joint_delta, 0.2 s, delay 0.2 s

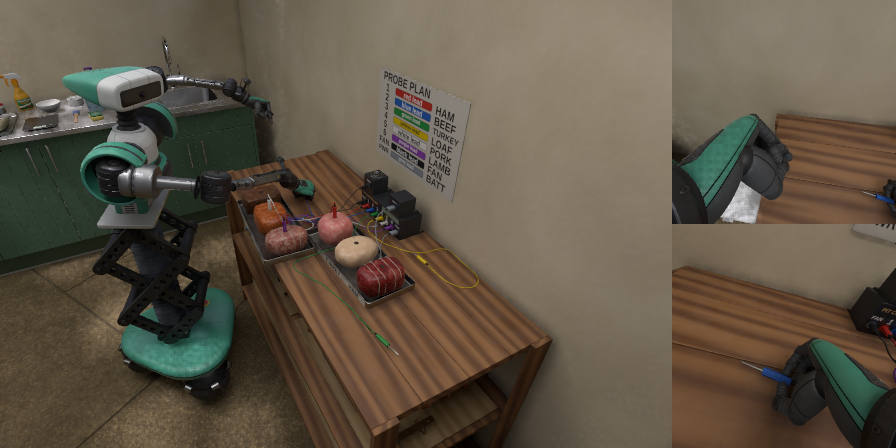R joints 86 5 -103 58 69 -32 64, 618 131 -4, -7 40 -91, 98 19 1, 3, tips 18 33 106, 18 58 108, 7 43 74, -10 40 66, -22 39 59. L joints 36 112 -30 117 84 -40 86, 495 418 242, 40 -44 -81, -71 -70 3, 0, tips 21 -44 80, 17 -47 124, 6 -43 74, -10 -40 66, -22 -38 60. Torso joints 265. Base. Camera 565 -1378 905, 10 81 -57, 99 -13 0

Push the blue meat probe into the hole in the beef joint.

R497498498495500501498497t502522487i505480486m500500498r500500497l501501498 L499499503499501497499500t500500500i500499501m500500500r500500500l500500500
